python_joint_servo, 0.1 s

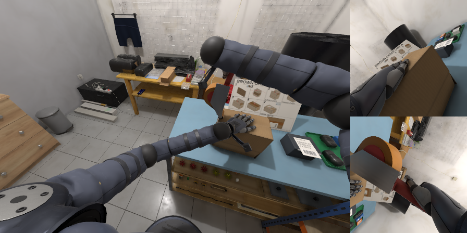R joints 105 8 -88 78 35 -106 6, 649 -106 1208, 25 -90 -36, 94 32 -14, 0, tips 65 97 78, 22 44 80, 5 44 76, -11 42 71, -28 43 67. L joints 47 -1 -59 82 10 -51 34, 601 -177 911, 35 -26 -90, -73 53 -44, 31, tips 56 -103 75, 26 -144 97, 4 -154 101, -18 -145 97, -40 -123 85. Torso joints 680. Base. Head 17 43. Camera 127 25 1397, 70 22 -68, 30 -96 0
right.servo_j([1.832, 0.148, -1.539, 1.364, 0.609, -1.857, 0.101])
right.gripper.move(0.000)
right.move_thumb(0.065, 0.097, 0.078)
right.move_index(0.022, 0.044, 0.080)
right.move_middle(0.005, 0.044, 0.076)
right.move_ring(-0.011, 0.042, 0.071)
right.move_little(-0.028, 0.043, 0.067)
left.servo_j([0.827, -0.011, -1.037, 1.438, 0.172, -0.887, 0.597])
left.gripper.move(0.031)
left.move_thumb(0.056, -0.103, 0.075)
left.move_index(0.026, -0.144, 0.097)
left.move_middle(0.004, -0.154, 0.101)
left.move_ring(-0.018, -0.145, 0.097)
left.move_little(-0.040, -0.123, 0.085)
torso.move(0.680)
base.move(0.000, 0.000, 0.000)
head.move(0.300, 0.749)

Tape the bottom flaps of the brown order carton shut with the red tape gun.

right.servo_j([1.818, 0.197, -1.522, 1.401, 0.613, -1.843, 0.115])
right.move_thumb(0.064, 0.095, 0.080)
right.move_index(0.022, 0.043, 0.075)
right.move_middle(0.005, 0.044, 0.071)
right.move_ring(-0.011, 0.042, 0.067)
right.move_little(-0.029, 0.044, 0.065)
left.servo_j([0.834, -0.017, -1.043, 1.405, 0.200, -0.903, 0.585])
left.gripper.move(0.016)
left.move_thumb(0.053, -0.103, 0.077)
left.move_index(0.027, -0.141, 0.100)
left.move_middle(0.005, -0.148, 0.108)
left.move_ring(-0.017, -0.141, 0.102)
head.move(0.298, 0.749)
